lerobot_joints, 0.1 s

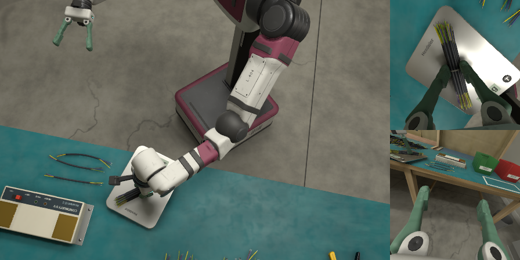R joints 11 31 69 -70 53 -88, 531 -245 854, 67 71 -23, 72 -69 -1, 100. L joints 44 29 54 -152 88 -11, 583 287 798, 22 -3 -98, -12 -99 0, 21. Torso joints 698. Camera 570 539 1827, -20 -29 -93, -84 55 1
{"right_j1.pos": 11.4, "right_j2.pos": 31.2, "right_j3.pos": 68.9, "right_j4.pos": -69.9, "right_j5.pos": 53.5, "right_j6.pos": -88.4, "right_grip.pos": 100, "left_j1.pos": 44.2, "left_j2.pos": 28.9, "left_j3.pos": 53.8, "left_j4.pos": -151.8, "left_j5.pos": 87.6, "left_j6.pos": -10.7, "left_grip.pos": 21, "t1.pos": 697.6}

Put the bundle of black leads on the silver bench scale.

{"right_j1.pos": 11.4, "right_j2.pos": 31.2, "right_j3.pos": 68.9, "right_j4.pos": -69.9, "right_j5.pos": 53.4, "right_j6.pos": -88.4, "right_grip.pos": 100, "left_j1.pos": 44.1, "left_j2.pos": 28.8, "left_j3.pos": 53.7, "left_j4.pos": -151.8, "left_j5.pos": 87.5, "left_j6.pos": -10.7, "left_grip.pos": 46, "t1.pos": 697.5}
